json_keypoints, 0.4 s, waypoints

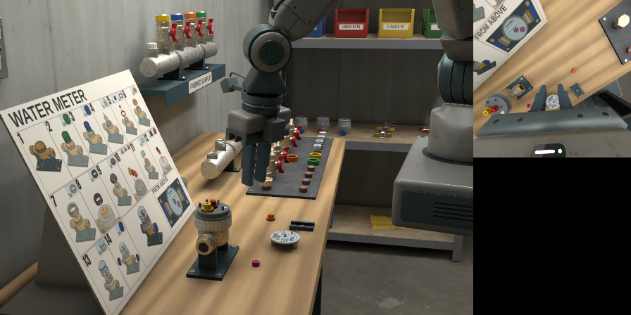R 394 318 101, 12 -4 -99, -37 -93 0, 22. Camera 54 1193 401, 38 -89 -27, -92 -39 -1
{"arm": {"points": [379.8, 323.8, 220.5, 401.6, 337.8, 101.5, 386.0, 299.1, 101.4]}}

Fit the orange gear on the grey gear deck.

{"arm": {"points": [381.5, 249.7, 175.4, 380.2, 270.1, 55.4, 384.9, 228.6, 55.5]}}
